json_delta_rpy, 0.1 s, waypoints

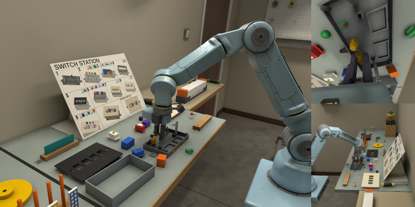R 499 246 38, 0 0 -100, -100 9 0, 13. Camera 125 903 437, 49 -80 -34, -84 -54 5

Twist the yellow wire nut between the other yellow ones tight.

{"arm": {"position": {"x": 1.7, "y": 2.7, "z": 0.0}, "rotation": {"roll": -0.3, "pitch": -0.4, "yaw": -27.7}, "grip": 0.15}}
